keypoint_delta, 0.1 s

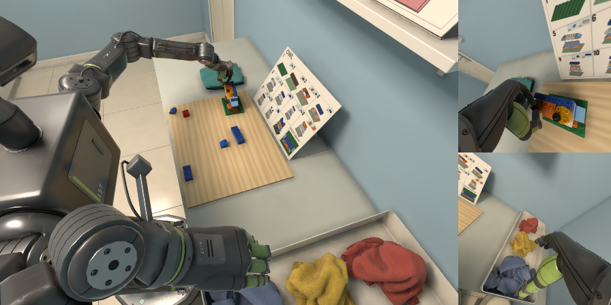R -21 406 86, 0 100 0, 99 0 16, 96, tips 15 -12 123, 21 106 124, 4 106 125, -13 107 122, -28 104 102. L -34 691 924, 1 100 -3, -56 -2 -83, 4, tips 17 -33 107, 19 -58 108, 7 -44 67, -10 -42 60, -21 -40 55. Base. Camera 820, -2 80 60, 100 3 0

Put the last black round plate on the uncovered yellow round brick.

R500500500 L501501499502501505497501497t500498498i500503498m500500500r500500500l500500500 B500500500
